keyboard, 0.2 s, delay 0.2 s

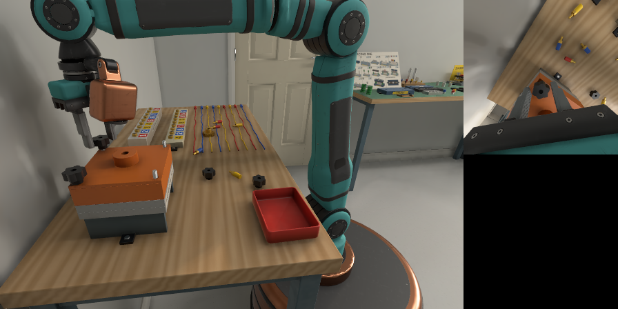R -275 201 481, 0 100 0, 54 0 84, 40. Camera 349, 0 45 89, 100 1 0

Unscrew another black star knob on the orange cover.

> e17
